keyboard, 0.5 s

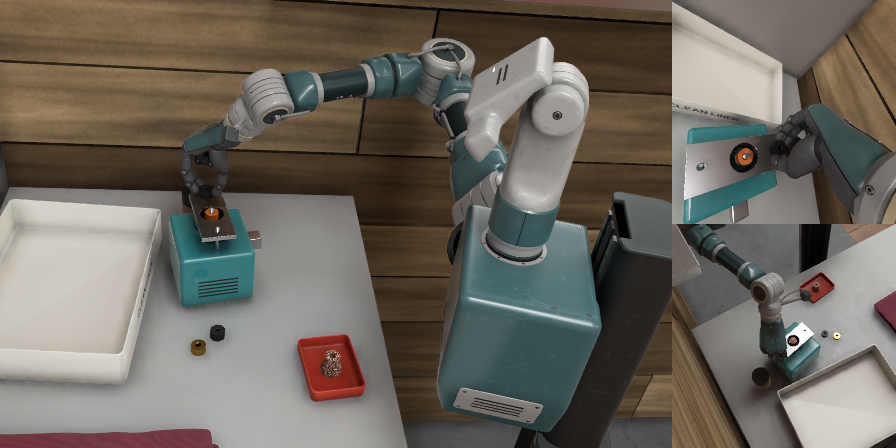R -151 782 1136, 0 100 -1, -94 1 33, 20, tips 15 25 124, 24 61 126, 6 58 126, -10 41 66, -22 39 60. Base. Camera 953, 6 59 80, 99 -11 0

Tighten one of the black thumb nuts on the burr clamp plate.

> d4 f2 w2 e37 l1 x18 thumb 1 7 -2 index 0 -3 -1 middle 0 -4 -2 ring 0 0 -5 little 1 1 -3
